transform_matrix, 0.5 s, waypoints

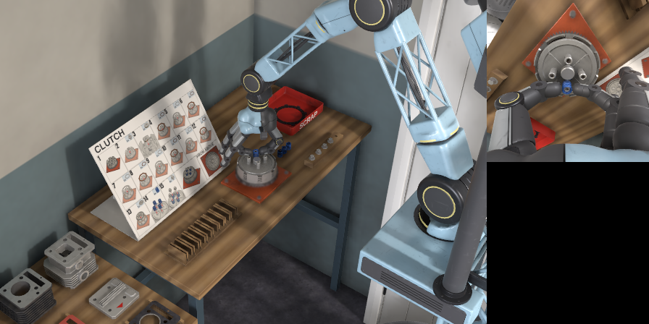R 669 17 84, 1 2 -100, 68 73 2, 17, tips 0 -22 157, 30 99 175, 0 18 160, -30 98 176. Base. Camera -359 1367 1486, 48 -60 -65, -78 -63 1
matrix: -0.730 0.684 0.014 0.669 0.684 0.729 0.020 0.017 0.003 0.025 -1.000 0.084; gripper: 0.017; thumb: 0.000 -0.022 0.157; index: 0.030 0.099 0.175; middle: 0.000 0.018 0.160; ring: -0.030 0.098 0.176
base: 0.000 0.000 0.000

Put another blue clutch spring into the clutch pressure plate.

matrix: -0.616 0.788 0.022 0.668 0.788 0.615 0.020 -0.012 0.002 0.029 -1.000 0.111; gripper: 0.026; thumb: 0.000 -0.026 0.158; index: 0.030 0.122 0.159; middle: 0.000 0.024 0.159; ring: -0.030 0.121 0.160
